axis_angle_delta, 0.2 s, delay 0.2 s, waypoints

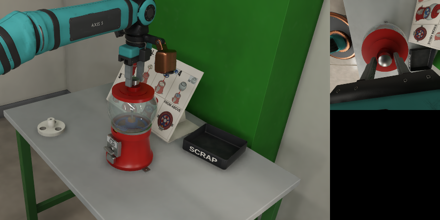R 579 226 301, 0 0 -100, 89 45 0, 46. Camera 101 -700 776, 48 73 -48, 86 -50 9

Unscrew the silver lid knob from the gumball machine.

position: 0.0 0.0 -0.1; rotation: 0.00 0.00 -1.00 56.8
